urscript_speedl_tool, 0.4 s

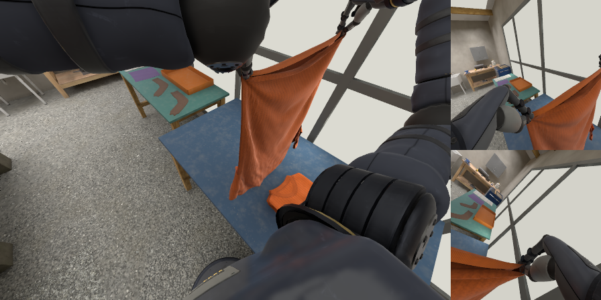R 389 150 646, 0 90 43, -32 -41 85, 0, tips 14 42 125, 23 49 125, 7 52 126, -10 43 56, -22 42 51. L 42 150 340, 38 81 44, 41 28 -87, 0, tips 12 -43 123, 22 -43 123, 7 -54 126, -10 -43 56, -22 -42 51. Base. Head -35 50. Camera 1643, 0 77 64, 100 0 0

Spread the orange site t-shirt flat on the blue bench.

speedl(in_tool([0.058, 0.059, 0.123, -0.14, -0.07, 0.04]), a=5) # right
rq_move(255) # right
set_thumb([0.000, 0.000, 0.000]) # right
set_index([0.000, 0.000, 0.000]) # right
set_middle([0.000, 0.000, 0.000]) # right
set_ring([0.000, 0.000, 0.000]) # right
set_little([0.000, 0.000, 0.000]) # right
speedl(in_tool([-0.092, -0.079, 0.086, 0.08, -0.01, 0.04]), a=5) # left
rq_move(255) # left
set_thumb([0.000, 0.000, 0.000]) # left
set_index([0.000, 0.000, 0.000]) # left
set_middle([0.000, 0.000, 0.000]) # left
set_ring([0.000, 0.000, 0.000]) # left
set_little([0.000, 0.000, 0.000]) # left
set_base([0.000, 0.000, 0.000])
set_head([0.00, 0.00])
